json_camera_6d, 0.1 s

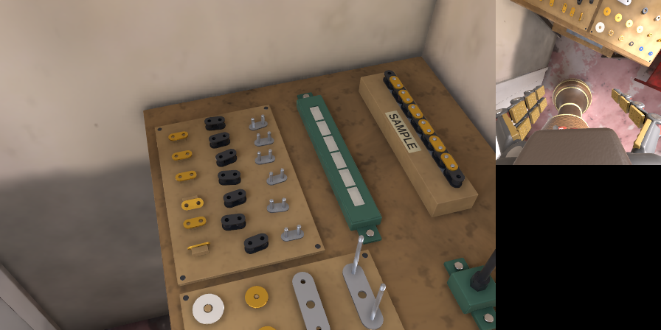R -249 58 353, 6 65 76, 63 57 -53, 132. Base. Camera 1281, -6 -64 -76
{"arm": {"position": [-0.249, 0.058, 0.353], "rotation": [0.778, -0.506, 0.372, 0.626, 0.572, -0.530], "gripper": 0.132}, "base": [0.000, 0.000, 0.000]}

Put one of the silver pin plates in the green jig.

{"arm": {"position": [-0.249, 0.058, 0.353], "rotation": [0.778, -0.506, 0.372, 0.626, 0.573, -0.530], "gripper": 0.132}, "base": [0.033, -0.001, 0.000]}
